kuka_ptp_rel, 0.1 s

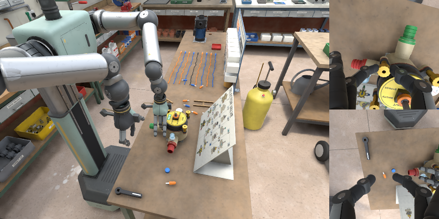R joints 125 54 -128 121 -73 13 62, 451 -297 293, 0 0 -100, 0 100 0, 32, tips 0 -26 145, 23 102 129, 0 24 146, -23 102 129. L joints 98 -5 -121 79 -59 13 92, 517 -59 154, 0 -1 -100, -12 99 -1, 18, tips 0 19 144, 23 -86 142, 0 -17 146, -23 -87 141. Torso joints 829. Base. Camera 724 -735 857, -20 73 -65, 97 23 -5

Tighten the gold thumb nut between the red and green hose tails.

R: PTP_REL {A1 0.04, A2 0.03, A3 0.01, A4 0.10, A5 -0.02, A6 -0.01, A7 0.06}
R: GRIP(32.5)
L: PTP_REL {A1 0.00, A2 0.34, A3 0.24, A4 0.23, A5 0.04, A6 -0.05, A7 0.28}
L: GRIP(6.5)
L: SET_thumb({thumb_x 0.0, thumb_y 3.5, thumb_z 1.0})
L: SET_middle({middle_x 0.0, middle_y -5.3, middle_z 1.2})
